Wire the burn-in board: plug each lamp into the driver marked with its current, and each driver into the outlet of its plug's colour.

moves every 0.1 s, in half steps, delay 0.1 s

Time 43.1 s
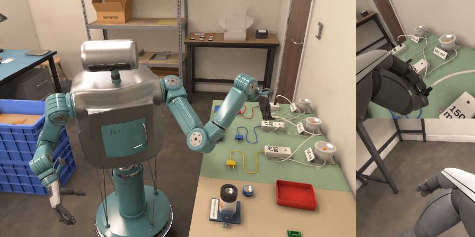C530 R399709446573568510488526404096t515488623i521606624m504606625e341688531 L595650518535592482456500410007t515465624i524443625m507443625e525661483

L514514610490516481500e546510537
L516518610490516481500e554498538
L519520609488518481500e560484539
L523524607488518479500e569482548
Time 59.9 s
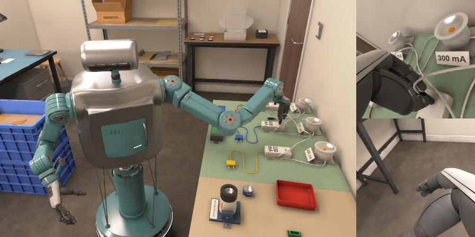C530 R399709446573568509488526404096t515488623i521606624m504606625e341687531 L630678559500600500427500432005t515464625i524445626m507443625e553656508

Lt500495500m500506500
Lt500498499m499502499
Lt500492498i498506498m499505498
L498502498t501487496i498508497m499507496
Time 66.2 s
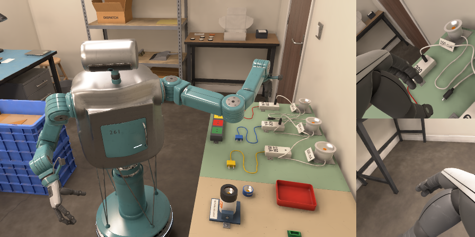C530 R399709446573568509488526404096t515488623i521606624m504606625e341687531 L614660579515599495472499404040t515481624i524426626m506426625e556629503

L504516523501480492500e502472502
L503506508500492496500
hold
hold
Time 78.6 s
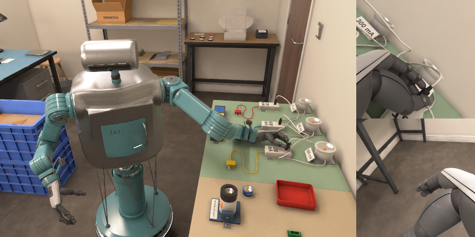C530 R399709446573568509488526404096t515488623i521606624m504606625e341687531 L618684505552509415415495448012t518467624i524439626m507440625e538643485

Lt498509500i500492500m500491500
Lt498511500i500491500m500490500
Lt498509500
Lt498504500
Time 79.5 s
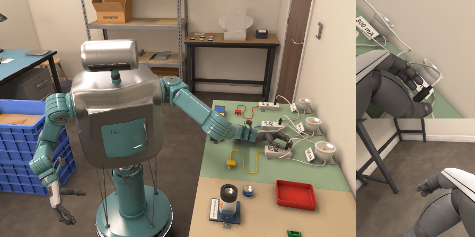C530 R399709446573568509488526404096t515488623i521606624m504606625e341687531 L618684505551511415415495448033t515478625i524429626m507429625e537642484

L500484498534500520500
L502486498538500522500
L502486496540500522500
L502486496540500522500
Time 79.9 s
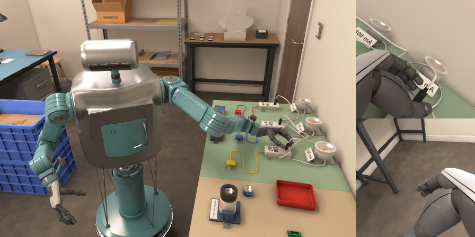C530 R399709446573568510488526404096t515488623i521606624m504606625e341687531 L618682504548538421415496447033t515478625i523429626m507429625e533635480

L500488496540500522500e480454484
L501490494540500522500
L503490494540500524500
L503488492540502524500
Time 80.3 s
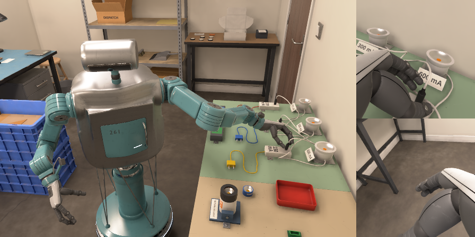C530 R399709446573568509488526404096t515488623i521606624m504606625e341688531 L618680504539566436416498446033t515478625i523429626m507429625e529625477

L503490494540502524500
L503492492540500522500
L503494494540500522500
L503494492540502524500
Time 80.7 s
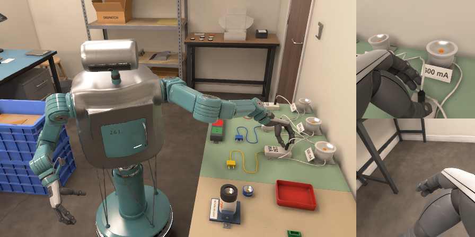C530 R399709446573568509488526404096t515488623i521606624m504606625e341688531 L618679503527586457416499446033t515478625i523429626m507429625e526616477

L505494492540502524500
L505494492540502524500
L505496494540502524500
L502500496536502522500
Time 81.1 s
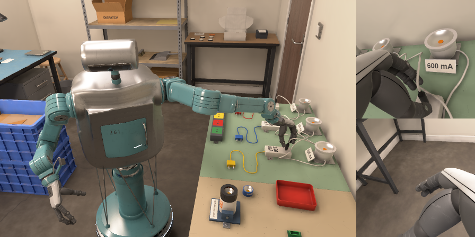C530 R399709446573568509488526404096t515488623i521606624m504606625e341687531 L619678503510598483415500448033t515478625i523429626m507429625e526615477

L500502498528500517500
L500502500517500510500
hold
hold
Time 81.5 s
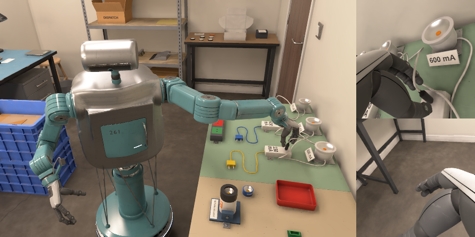C530 R399709446573568510488526404096t515488623i521606624m504606625e341688531 L619678503500600500415501448033t515478625i523429626m507429625e527620476

L500500500500500500500
hold
Lt500496500i500504500m500502500
L504498498t500494500i500506500m500504500
L506498499t500494500i500506500
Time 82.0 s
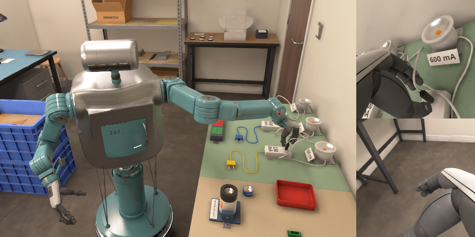C530 R399709446573568509488526404096t515488623i521606624m504606625e341688531 L619678503500600501415501448028t515475625i523432626m507431625e527620476

L506498501t500495500i500506500m500504501
Lt500495500i500506500m500504501
Lt500496500i500506500m500505500
Lt500495500i500506500m500506500
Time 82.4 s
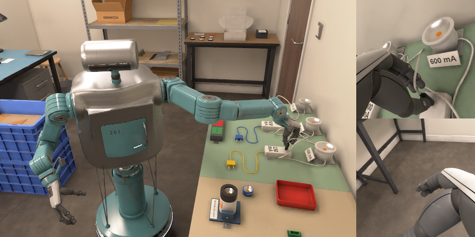C530 R399709446573568509488526404096t515488623i521606624m504606625e341688531 L620678503500600501415501448016t515469625i524440626m507436626e528621477

Lt500495500i500506500m500506500
Lt500495500i500507500m500506500
Lt500495500i500507500m500506500
Lt500500499i500507499m500506500
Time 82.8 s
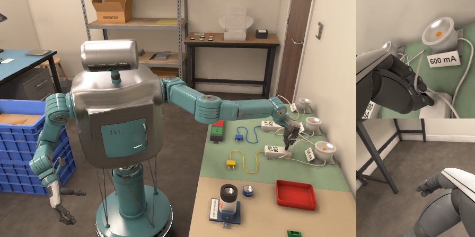C530 R399709446573568509488526404096t515488623i521606624m504606625e341688531 L620678503500600500415501448004t515464625i524447626m507443626e528620477

Li500507498m500506499
Lm500506499
L498502500m500506500
L494502499t500496499i499501500m499502499
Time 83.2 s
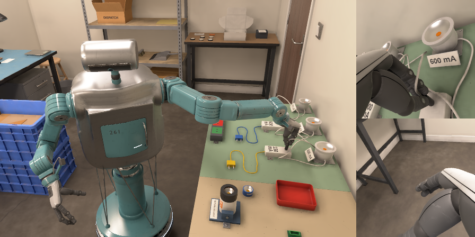C530 R399709446573568510488526404096t515488623i521606624m504606625e341688531 L620678503500600500415501448001t515467624i524453625m507449626e528621477

L494506499t500491498i499502499m499503497
L496510500t500490498m499503497
L498516500i499503499
L498524500t501489497i499502499m500505498
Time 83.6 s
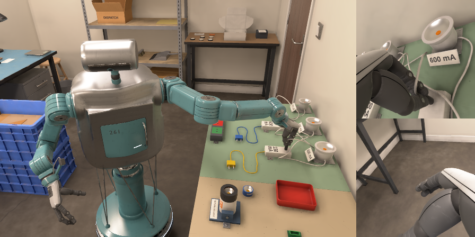C530 R399709446573568509488526404096t515488623i521606624m504606625e341687531 L619679503501600500415501448000t515465624i523455624m506448625e527621476

L500530500t502488497i499502499
L500530500m499506497
L498530500t501492498i499502499m499505498
L500532498t501493498
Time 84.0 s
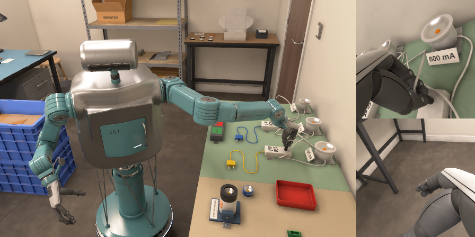C530 R398709446573567509488526404096t515488623i521606624m504606625e341687531 L619680503502600500415502448000t514464624i523454624m506447626e527622476

hold
L500530498
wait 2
L500522498
L500516498
L500508498
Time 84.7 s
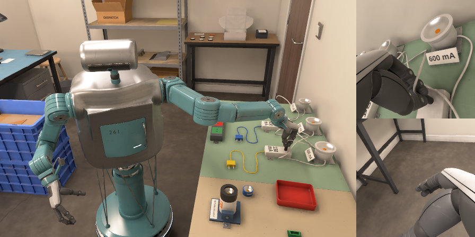C530 R399709446573567509488526404096t515488623i521606624m504606625e341688531 L619680503501600500415501448000t514464624i523453624m506447626e527622476

L500500498e498492500
L500498498e502488502
L500494500e502490502
Lt502492498i499503499m500506497e500498500
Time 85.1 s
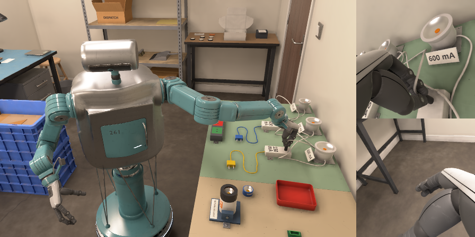C530 R399709446573568509488526404096t515488623i521606624m504606625e341687531 L619680503500600501415500448000t514464624i523453624m506447626e527620476

Lt502491498m500507497
Lt502490497i499504498
hold
hold
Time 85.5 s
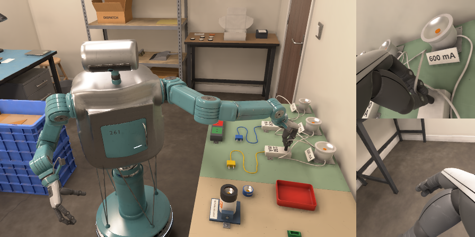C530 R399709446573568509488526404096t515488623i521606624m504606625e340688531 L619679503500600501415500448000t515463624i524453624m507446627e527621476

Lt501492498i499501500m499505497
L500498498t500502499i501491502m500495498
Lt500513500i502479502m500484499
Lt500517500i501476500m500481499
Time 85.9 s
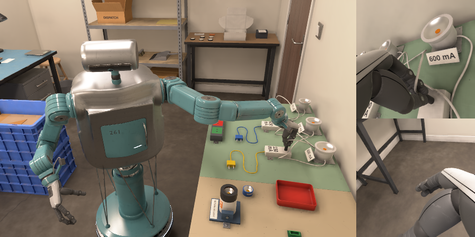C530 R399709446573568509488526404096t515488623i521606624m504606625e340688531 L619679503500600501415501448002t515464624i524449626m507444625e527621476

Lt500515501i500476499m500484500
Li499487498
Lt500503500i499496499
hold
